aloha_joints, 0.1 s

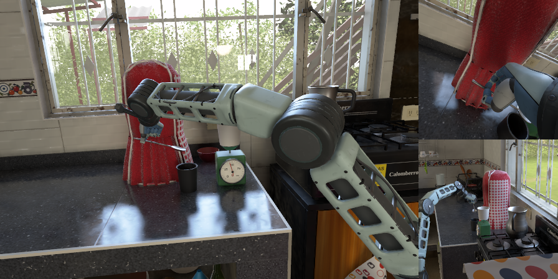R joints 10 33 -34 60 -21 58 81, 908 -537 177, 31 -23 -92, -23 -96 16, 0, tips 14 33 90, 16 44 92, 5 37 53, -9 36 47, -19 35 43. Camera 755 333 390, -7 -97 -24, -100 8 -5
[0.175, 0.568, -0.587, 1.044, -0.369, 1.004, 1.415, 0.00, 0.014, 0.033, 0.090, 0.016, 0.044, 0.092, 0.005, 0.037, 0.053, -0.009, 0.036, 0.047, -0.019, 0.035, 0.043]

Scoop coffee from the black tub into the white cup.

[0.168, 0.552, -0.591, 1.070, -0.370, 0.979, 1.433, 0.01, 0.020, 0.056, 0.072, 0.022, 0.021, 0.070, 0.005, 0.038, 0.054, -0.009, 0.036, 0.047, -0.018, 0.035, 0.043]
